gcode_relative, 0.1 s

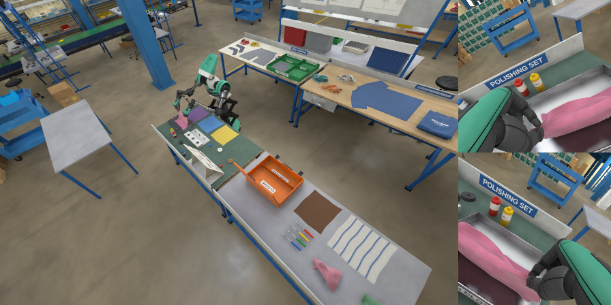R 591 -121 146, 10 19 -98, 99 4 11, 0, tips 16 44 124, 16 56 127, 6 45 63, -10 43 56, -22 42 51. L 603 66 147, 11 -22 -97, -99 -2 -11, 0, tips 16 -39 123, 16 -54 124, 7 -45 63, -11 -43 56, -22 -42 51. Base. Camera 1342 1902 1656, -36 -52 -78, -72 68 -12

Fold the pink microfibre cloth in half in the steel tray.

T1 G91 G1 X-4.0 Y-0.1 Z-3.9
T2 G91 G1 X-3.0 Y-0.4 Z-3.9
